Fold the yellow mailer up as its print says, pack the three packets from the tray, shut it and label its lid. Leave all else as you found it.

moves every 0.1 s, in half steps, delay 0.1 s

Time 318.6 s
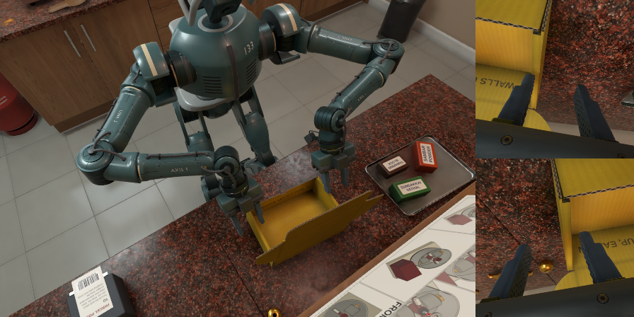C557 R497689318526586456586500551055e408639342 L565689349520587454593498537045e602639432

R453474512500462500513 L589474558508520502504
R452476510501462502500 L592480554510520501500
R451474512501464502514 L595484552509520499503
R452474513500464500500 L599494550509520499500
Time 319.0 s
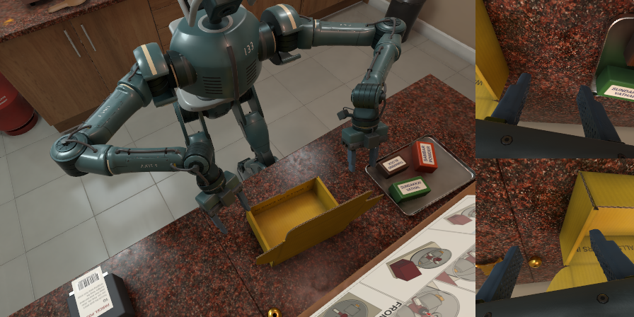C557 R487683321537586465569500573077e393638348 L584683362512590457597498522053e608638454

R452474513500462500514 L600502549508520502504
R452474510500462500500 L600506544508518502500
R452474510501464502513 L602508543509518499503
R451474512501464502500 L602508543509520499500
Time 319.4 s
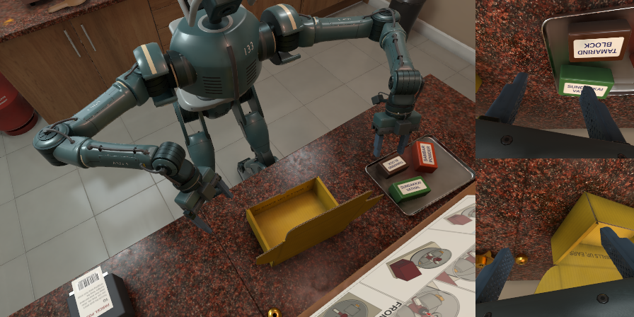C557 R475677325546586478543500590103e378638358 L608683373504593462600498506063e609640470

R455478511500466500500 L602506543507520500504e497498518
R474486507500478500500 L602506543509520499500e499494506
R492496502 L602508543509520499504
R500500500 L602510543509520499500
